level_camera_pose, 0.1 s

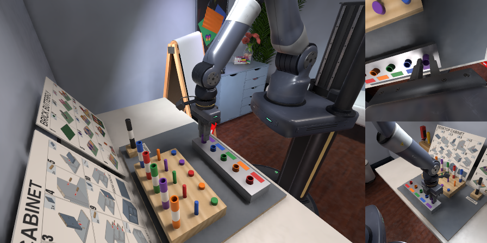R 66 395 546, 0 100 0, -51 0 86, 19. Base. Camera 471, -2 52 85, 100 3 0
R516599387500600500449500586019 B500500500

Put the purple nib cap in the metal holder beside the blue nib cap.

R516601387500600500449500586000
